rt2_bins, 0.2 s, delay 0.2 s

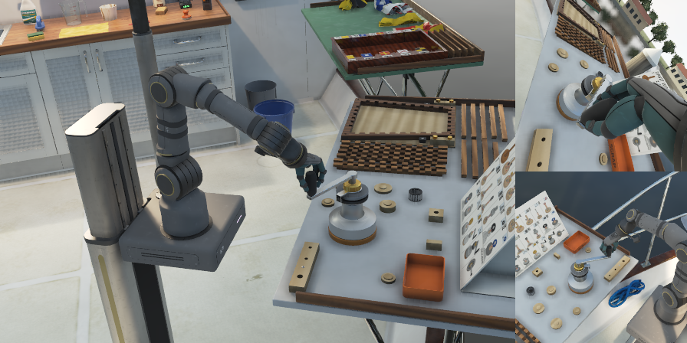R 424 7 217, 4 6 -100, 57 82 7, 20, tips 13 22 104, 20 56 105, 6 55 105. Base. Camera 727 -1302 1003, -28 83 -48, 96 28 -8

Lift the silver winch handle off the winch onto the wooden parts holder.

0 128 128 133 128 128 128 237 128 128 128 128 128 128 128 128 128 128 128 128
